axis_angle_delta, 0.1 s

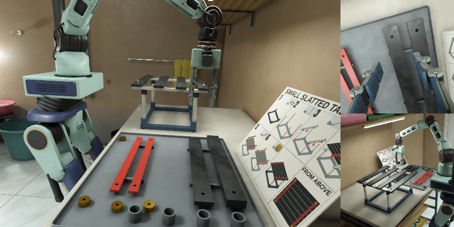R 567 -132 196, -1 0 -100, 100 -1 -1, 58. Base. Camera 474 -890 362, -2 96 -28, 100 4 5

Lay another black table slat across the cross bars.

position: 2.1 -4.6 -2.2; rotation: -0.32 -0.94 -0.07 0.5
base: 0.0 0.0 0.0
